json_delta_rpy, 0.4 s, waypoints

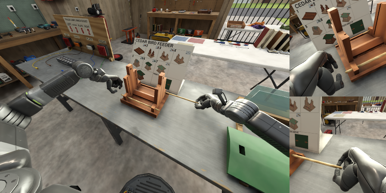R 559 -143 32, 15 61 -78, 97 -24 0, 0, tips 18 36 106, 19 54 108, 6 44 65, -10 42 59, -21 41 53. L 521 315 68, -8 -30 -95, -97 25 0, 8, tips 18 -30 106, 18 -63 108, 7 -43 74, -10 -40 66, -22 -39 59. Base. Head 16 40. Camera 124 24 480, 67 21 -71, 27 -96 -3

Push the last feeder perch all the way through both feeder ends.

{"right": {"position": {"x": 29.0, "y": 117.5, "z": 0.7}, "rotation": {"roll": -0.2, "pitch": 0.2, "yaw": 0.0}, "thumb": {"thumb_x": 0.2, "thumb_y": 3.0, "thumb_z": -0.9}, "index": {"index_x": 0.4, "index_y": -2.9, "index_z": -1.7}, "middle": {"middle_x": 0.0, "middle_y": 0.1, "middle_z": 0.1}, "ring": {"ring_x": -0.2, "ring_y": 0.2, "ring_z": 0.0}, "little": {"little_x": 0.4, "little_y": 0.0, "little_z": 0.1}}, "left": {"position": {"x": -0.1, "y": 0.3, "z": 0.0}, "grip": 0.09, "index": {"index_x": -0.3, "index_y": 0.1, "index_z": 0.0}, "middle": {"middle_x": 0.0, "middle_y": -0.1, "middle_z": 0.2}, "ring": {"ring_x": 0.0, "ring_y": -0.5, "ring_z": 0.2}, "little": {"little_x": 0.1, "little_y": 0.0, "little_z": 0.1}}, "base": {"forward": 0.2, "left": 0.2, "turn_left": 0.0}}
